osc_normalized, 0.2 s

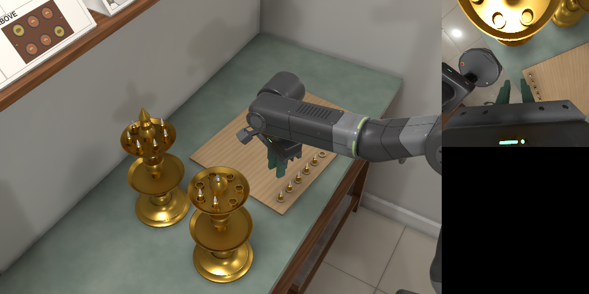R 506 -189 1067, 0 0 -100, 77 -64 0, 22. Base. Camera 346 550 1912, 26 -65 -72, -94 -34 -4

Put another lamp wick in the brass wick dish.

[-0.060, -0.269, -0.132, -0.007, 0.012, -0.125, 0.61, 0.000, 0.000, 0.000]
